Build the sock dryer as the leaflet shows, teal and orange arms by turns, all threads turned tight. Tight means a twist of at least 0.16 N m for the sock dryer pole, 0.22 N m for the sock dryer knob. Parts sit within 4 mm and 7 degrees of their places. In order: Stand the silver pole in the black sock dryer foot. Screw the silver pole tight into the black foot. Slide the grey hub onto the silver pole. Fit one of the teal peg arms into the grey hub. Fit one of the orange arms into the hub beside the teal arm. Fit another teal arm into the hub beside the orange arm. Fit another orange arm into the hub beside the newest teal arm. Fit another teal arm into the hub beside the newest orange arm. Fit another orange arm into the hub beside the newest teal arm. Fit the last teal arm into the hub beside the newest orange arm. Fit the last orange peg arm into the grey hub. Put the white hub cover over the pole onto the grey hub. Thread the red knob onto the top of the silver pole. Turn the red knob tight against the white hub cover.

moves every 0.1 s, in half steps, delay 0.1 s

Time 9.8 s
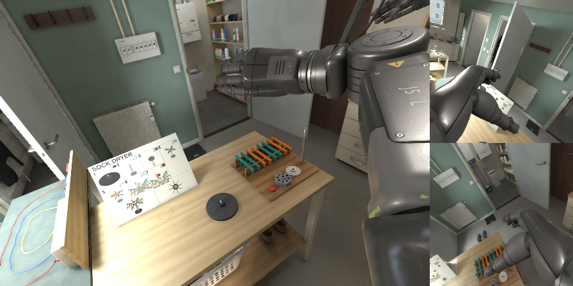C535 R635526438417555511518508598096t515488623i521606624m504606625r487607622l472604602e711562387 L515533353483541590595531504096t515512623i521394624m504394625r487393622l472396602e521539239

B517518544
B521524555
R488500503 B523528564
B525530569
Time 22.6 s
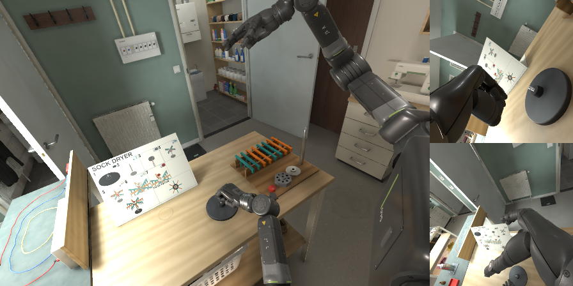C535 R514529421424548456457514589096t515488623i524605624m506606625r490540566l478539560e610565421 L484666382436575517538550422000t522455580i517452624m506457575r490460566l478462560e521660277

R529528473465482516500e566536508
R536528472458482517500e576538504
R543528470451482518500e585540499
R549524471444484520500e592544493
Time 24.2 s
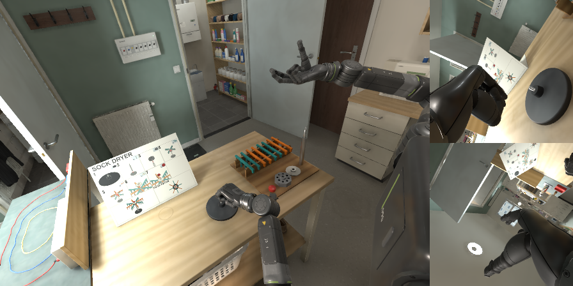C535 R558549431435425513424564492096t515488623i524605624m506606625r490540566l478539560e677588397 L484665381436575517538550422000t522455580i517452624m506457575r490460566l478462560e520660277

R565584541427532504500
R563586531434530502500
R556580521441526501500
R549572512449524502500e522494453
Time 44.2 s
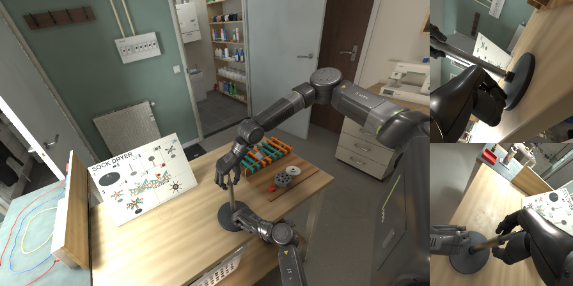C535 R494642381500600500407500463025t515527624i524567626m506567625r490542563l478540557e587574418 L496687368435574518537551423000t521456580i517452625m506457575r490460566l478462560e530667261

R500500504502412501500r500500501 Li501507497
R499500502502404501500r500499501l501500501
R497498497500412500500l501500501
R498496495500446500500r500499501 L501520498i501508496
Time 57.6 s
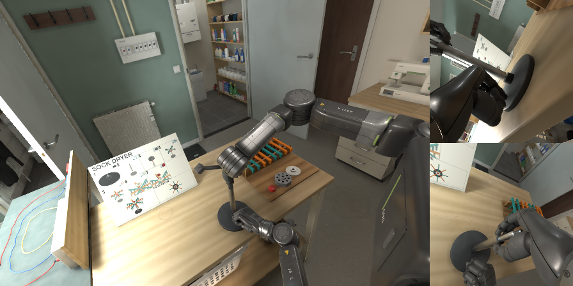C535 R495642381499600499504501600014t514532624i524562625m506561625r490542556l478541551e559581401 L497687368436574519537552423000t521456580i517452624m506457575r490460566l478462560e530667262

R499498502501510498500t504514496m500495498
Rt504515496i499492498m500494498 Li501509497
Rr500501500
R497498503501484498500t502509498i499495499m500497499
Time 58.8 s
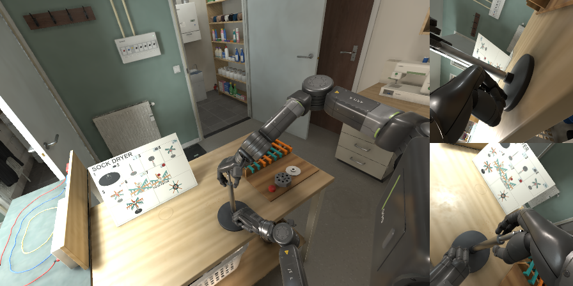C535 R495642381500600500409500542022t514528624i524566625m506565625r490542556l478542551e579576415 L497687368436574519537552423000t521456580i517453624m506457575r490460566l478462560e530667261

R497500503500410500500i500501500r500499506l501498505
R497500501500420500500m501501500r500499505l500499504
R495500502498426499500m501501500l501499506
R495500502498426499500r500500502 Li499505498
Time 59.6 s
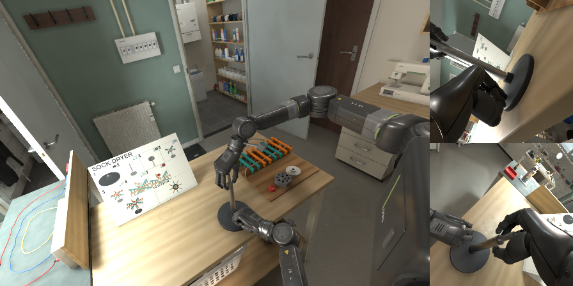C535 R495642382500600500424500435025t514527624i524567625m507567625r490541564l479539559e586587419 L497687368436574519537552423000t521456580i517453624m506457575r490460566l478462560e531667261

R496500498500406500500r500500502
R496500498499442502500
hold
R500500500
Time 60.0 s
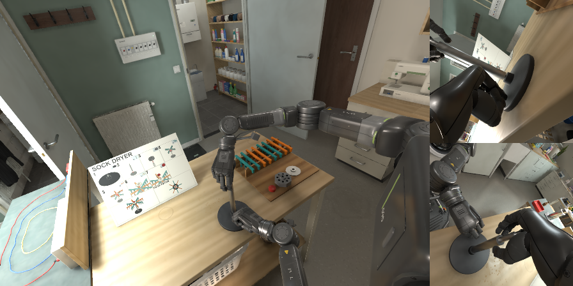C535 R495642382500600500466499406025t514527624i524567625m507567625r490540566l479539560e576596413 L497687368436574519537551423000t521456580i517453624m506457575r490460566l478462560e531666261

Li499503499
hold
Li498502499
Li499503499
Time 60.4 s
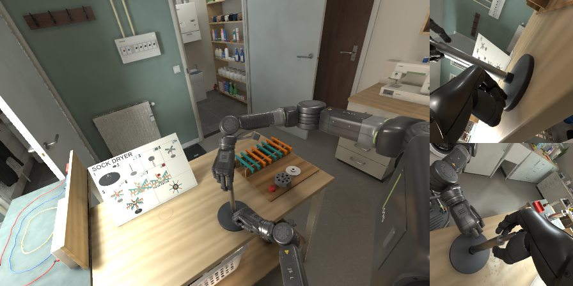C535 R495642382499600500466500406025t514527624i524567625m507567625r490540566l479539560e576596413 L497687368436574519537551423000t521456580i517452624m506457575r490460566l478462560e531666261

R496500498
Li498503499
Li499504498
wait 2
R496500500501504498500t501504500i500496500m500496500 Li498503499
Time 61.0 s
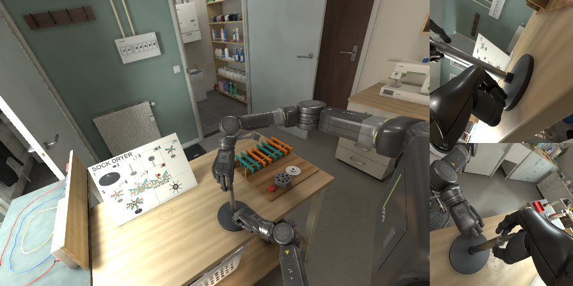C535 R495642381499600500466500406025t514527624i524567625m507567625r490540566l479539560e576596413 L497687368436574519537552423000t521456580i517451625m506457575r490460566l478462560e531666261

R496500500501516498500 Li498502499
R497500501500550500500t501504500i500495500m500496500 Li498503499
R497500501500586500500t501506498i499498499m500499499e562478533 Li499505498
R500498500499596502500t502520493i498492497m499493496r500500498l500500498 Li499504498
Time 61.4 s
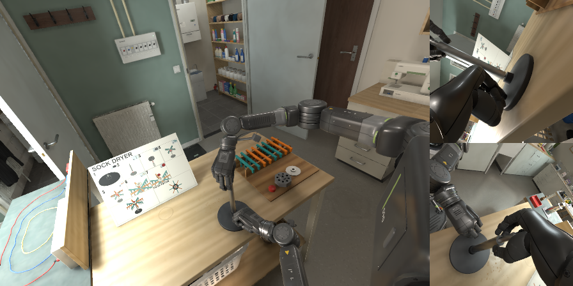C535 R494642381500600501452501412019t515529624i524563625m507563625r490540566l479539560e579596415 L497687368436574519537551423000t521456580i517452625m506457575r490460566l478462560e531666261

R498498499499590502500t504532486i498486494m499487493r500500497l501500497e543456521 Li499505498
R496498498497584501500t506536483i497483493m499484492
R494496498497580501500t506537481i497481492m499483492r500500497l501501497
R495496496498580499500t507537481i497480492m499482492r500500497e498464499
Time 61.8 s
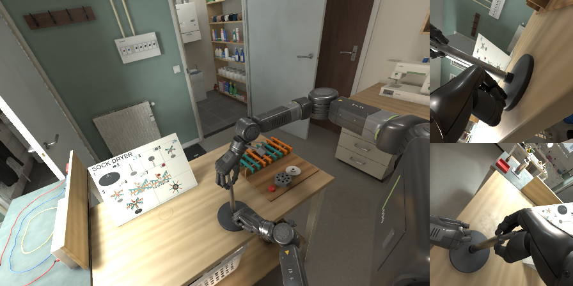C535 R495642382500600501410500457013t514533623i524562624m506562623r490540563l479539557e588588420 L497687368435574519537552423000t521456580i517451625m506457575r490460566l478462560e531668261

R494498498500582500500t507535482i498481492m500483492l501500498 Le500494500
R494498498500588500500t506532485i497482493m500484493r500500497l500500498e467480486 Li500506498
R494498498500596500500t506527488i496487495m500488494l500500498
R494498498501604498500t506521492i497491497m499490496r500501497l500500498
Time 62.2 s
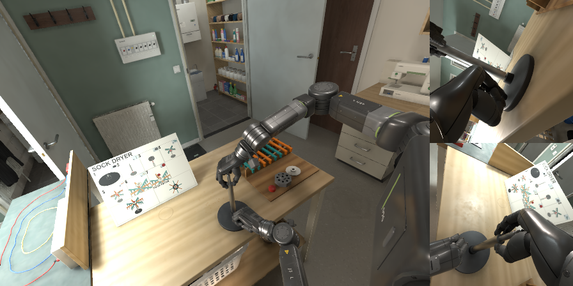C535 R495642382500600500401500512012t513534623i525560624m506562624r490540560l479540555e586583419 L497687368435574519537552423000t521456580i517452625m506457575r490460566l478462560e531667261

R494498500501612498500t506516495i498492498m500493497l500501498e419494459
R496498500501618498500t505514496i499493498m500494498r500501498
R496498500501622498500t504512496i499494498m501495498e406502439
R496498500501620498500t503511497m501496498r500501499l500501499e410498431
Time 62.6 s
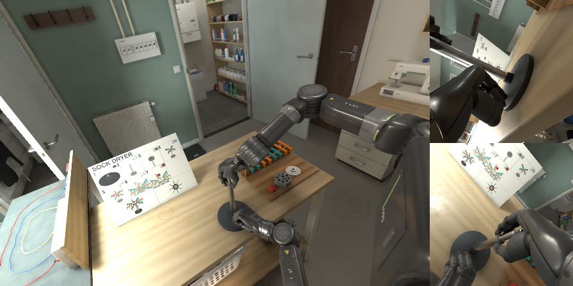C535 R495642381499600500436500577014t514533624i524562625m505561624r490541557l479540552e572582412 L497687368436574519537551423000t521456580i517452625m506457575r490460566l478462560e531667261

R496498500501622498500i498494498e415482425
R497498501501594498500t504515495i498492497m500494497r499501499e439474439
R498498499501550498500t504519494i498491497m500492497r499501499
Rt505520493i498490497
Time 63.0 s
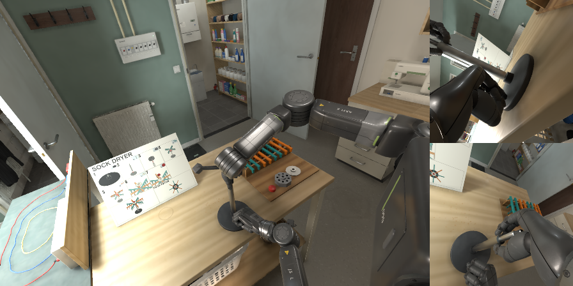C535 R495642381499600500507500600014t514532624i524562625m506562624r490542556l478541551e557580399 L497687368436574519537552423000t521456580i517452625m506457575r490460566l478462560e531667261

Rt505521492i498489496m499490496
hold
Rt504520493m499491496
Rt504519493i498489496
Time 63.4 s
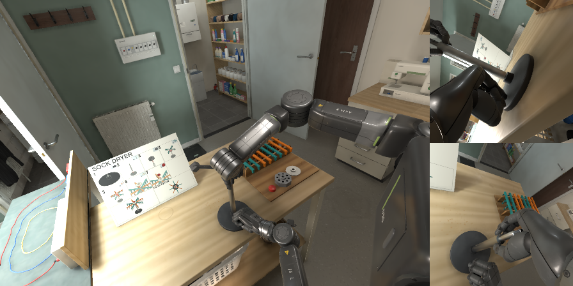C535 R495642381499600500513500599013t514533624i524562625m506561624r490543556l478542551e556579398 L497687368436574519537552423000t521456580i517452625m506457575r490460566l478462560e531667261

R499496502
Rt504518494i498490497m500493497
Rt504517494
R499496502 Li500506497
Rt503516494
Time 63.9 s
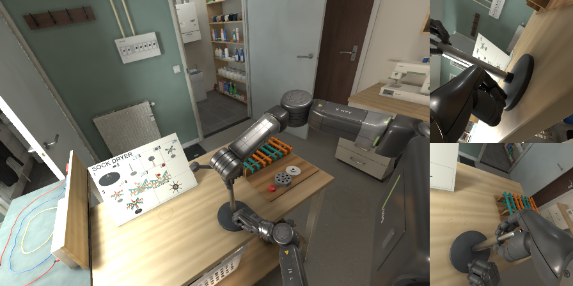C535 R495642381500600500513500599014t515533624i524562625m505561624r490543556l478542551e556579398 L497687368436574519537552423000t521456580i517452625m506457575r490460566l478462560e531667261

Rt503515495i498491497m501494498 Li500505498
R499496502500490500500t502511497i499494498m501496498
R499496502500450500500t501503499i500498499m500499499
R499496502500408500500t500500499i500501500m499501500e557478550 Li499504498
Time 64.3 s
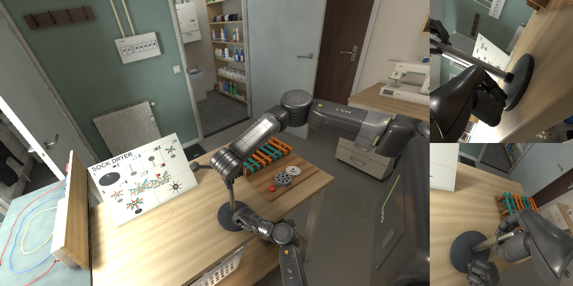C535 R495642381500600500511500599014t515532624i524562625m506561624r490543556l478542551e556579398 L497687368436574519537552423000t521456580i517453624m506457575r490460566l478462560e531667261

R499498502500384500500t499499500i500502500m499502500 Li499503498
R500498500500380500500t499499500i500503500m500502500e585486562 Li499502499
R500500500500378500500t499499500i500503500m500503500
R498500499500382500500t500499500m500502500e590502553 Li499501499
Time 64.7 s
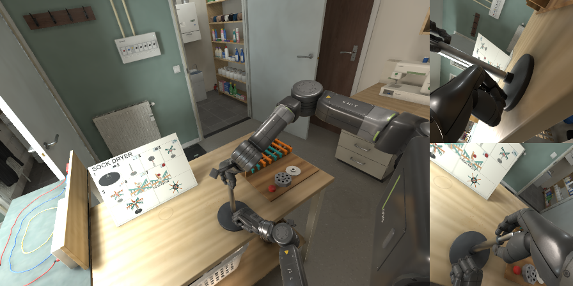C535 R495641382500600500444500583019t515529624i524564625m505563624r490543556l478542551e569576409 L497687368436574519537552423000t521456580i517453624m506457575r490460566l478462560e531667261

R498500499500390500500m500501500
R498502499498400499500t500498500i500501500r500499502l500499501e557490524 Li498500499
R498502499498408499500m501501501r500499504
R497500501498418499500m501502501l501498505 Li498499500
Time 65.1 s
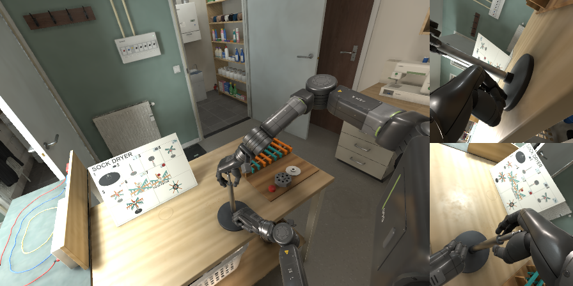C535 R495642381501600501402500521022t515528624i524566625m505565624r490542556l478541551e584575417 L497687368436574519537551423000t521456580i517452624m506457575r490460566l478462560e531667261

R496500500497426501500r500499506 Li498499500
R496500500497426501500 Li498498500
R495502502500424500500r500499504l500500503e496558505
R496500500500420500500r500500502l500500503e485576500 Le500498500
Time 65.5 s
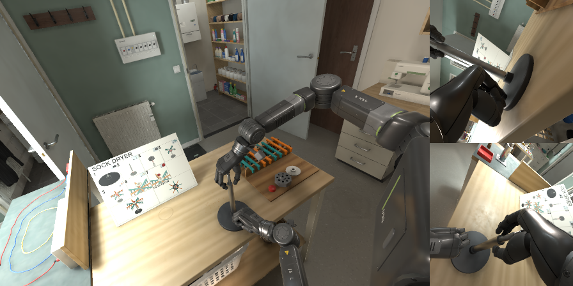C535 R495641381500600500406500467024t515527624i524566625m506566625r490541563l479539556e588578419 L497687368436574519537551423000t521456580i517452625m506457575r490460566l478462560e531667261

R498502499500414500500r500500502l500500502e468588489 Li497498500
R497500501500400500500l501500502e446582473 Li497497500
R498502499500400500500
R496500498499436502500r500500501 Li497497500
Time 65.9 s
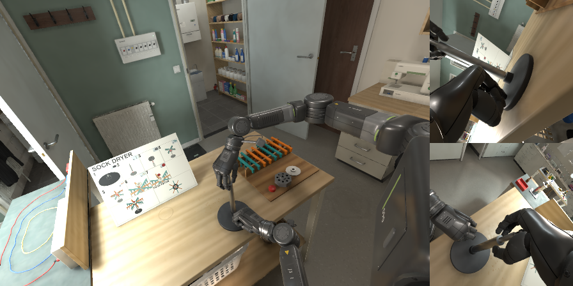C535 R495641382500600500441500419024t515527624i524566625m506566625r490541565l478539559e581594417 L497687368436574518537551423000t521456580i517451625m506457575r490460566l478462560e531667261

R496500498 Li497496500
hold
Li497496501
Li497496501
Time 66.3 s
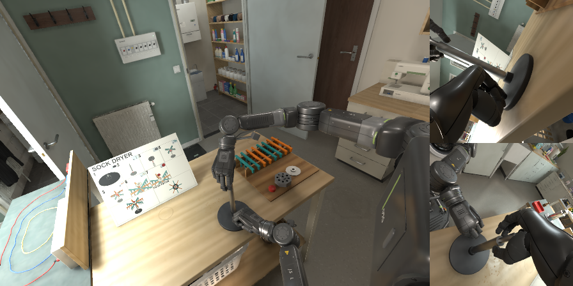C535 R495641381499600500466499406024t515527624i524566625m506566625r490541566l479539560e576597413 L497687368436574519537551422000t521456580i517451625m506457575r490460566l478462560e531667261

Li497496500
Li498498500
R495502502501498498500
hold
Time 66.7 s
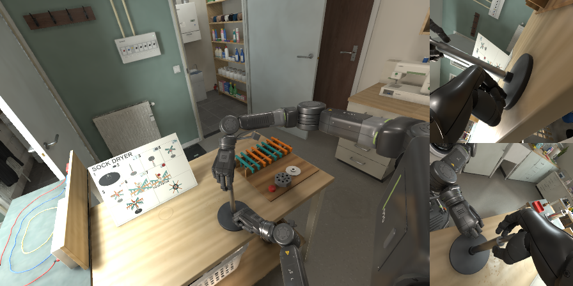C535 R495641381499600500466500406024t515527624i524566625m506566625r490541566l479539560e576597413 L498687368436574518537551422000t521456580i517450625m506457575r490460566l478462560e531667261

R496502500500500500500
R497500501
hold
R497500501m500499500 Li497497500
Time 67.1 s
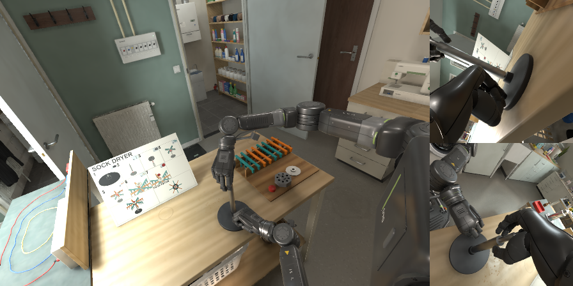C535 R495642381500600500466500406024t515527624i524566625m506566625r490541566l479539560e575597413 L497687368436574519537551422000t521456580i517451625m506457575r490460566l478462560e531667261

R497500501500502500500t500504500i500496500m500495500 Li497496500
R497500501500508500500
R497500501501540498500
R497502501501578498500i499500500m500499500e557478530
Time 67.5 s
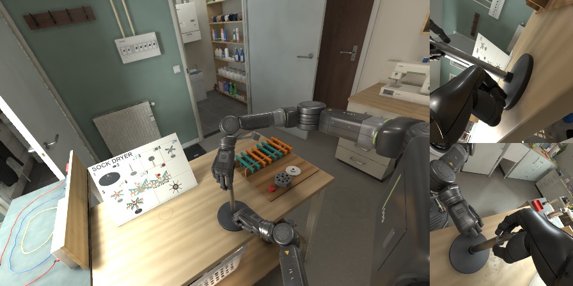C535 R495642382500600500461500408018t515529624i524563625m506562625r490541566l479539560e576597413 L497687368436574519537551422000t521456580i517451625m506457575r490460566l478462560e531667261

R498500499500596500500t502518494i499493497m500492496r500500498l500500498e562458533 Li497495500
R500500500499592502500t504533485i498485494m499485492r500500497
R498498499497586501500t505535483i498483493m499483491l501500497
R496496498497582501500t506533485m499483492r500500497e518458508
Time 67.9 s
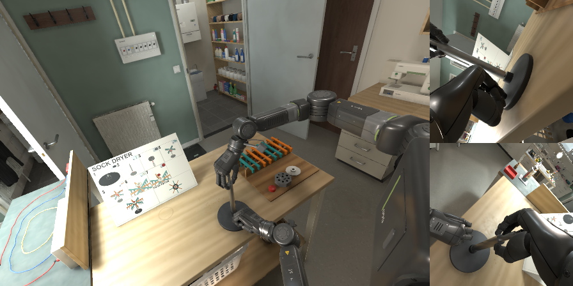C535 R495642382500600501415501447013t514533623i524562624m506561624r490541564l479539558e586591419 L498687368436574518537551423000t521456580i517450625m506457575r490460566l478462560e531667261

R494498498500582500500t506531486r500500497l501501497
R496498498500580500500t506529487i497485495m499484492 Li497495500
R496498498500586500500t506526489i497487496m499487494r500500497l500500498e474480489
R494498498500592500500t505521492i497490497m500489495l500500498 Li497495501
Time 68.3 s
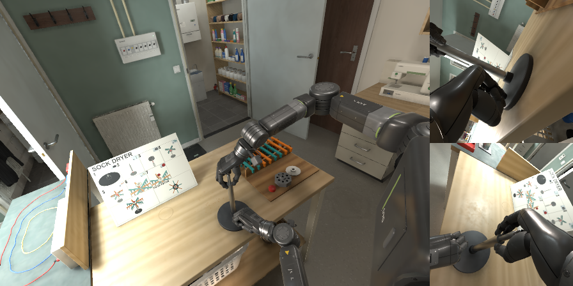C535 R495642382500600500400500501013t513534623i524561624m506561625r490541561l479540555e588584420 L497687368436574518537551422000t521456580i517450625m506457575r490460566l478462560e531667261

R494498500501600498500t505517494i498492497m500491496r500501497l500500498 Li497495501
R494498500501610498500t504514496i499493498m500492497l500501498
R494498500501618498500t504512496m500493497r500501498l500501498e412494452 Li497494501
R496498500501620498500r500501498
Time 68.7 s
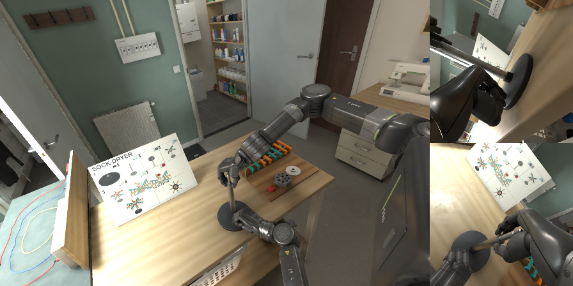C535 R495642382500600499424500565014t514533624i524562625m506561625r490541558l479540552e578583415 L498687368436574518537551422000t521456580i517450625m506457575r490460566l478462560e531667261

R496498500501620498500l500501499e410504436
R496498500501622498500t503515495i498492497m500492497r500501499e412482426
R496498500502606496500t503519494i498490497m500491496r499501499e427470430 Li497496500
R497498501503562497500t504520493m500490496
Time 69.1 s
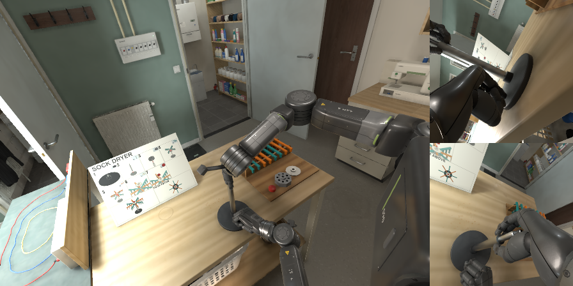C535 R495642382499600499496501600014t515532623i524562625m506561625r490542556l478542551e561582403 L498687368436574518537551422000t521456580i517449625m506457575r490460566l478462560e531667261

Rt504521493
Rt504519493
R497498501t504518494i498491497m499491496
R497498501498498499500t503515496i498493498m499493497
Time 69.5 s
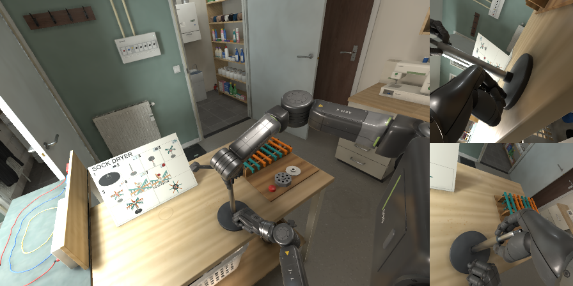C535 R495642381500600501513500599014t515532624i524562625m507561625r489543556l478542551e556580398 L498687368436574519537551422000t521456580i517449625m506457575r490460566l478462560e531667261

R497498501498464499500t501506498i499497499m500497499
R497498503500420500500t500499500i501500500m501500500e546478541
R497498501500390500500i501501500m501501500
R497498501500380500500t500499500i500502500m500502500
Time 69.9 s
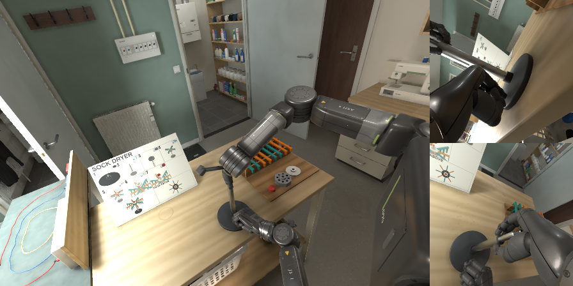C535 R495642382500600500478500597016t515530624i524562625m506561625r489543556l478542551e560578402 L497687368436574519537551422000t521456580i517449625m506457575r490460566l478462560e531667261

R497500501500380500500t500499500i500503500m500502500e591494562 Li498496500
R499502502500380500500t500497500m500503500
R497500501500390500500e578500542
R497500501500400500500i500501500m500502500r500500501l500500501e562494528
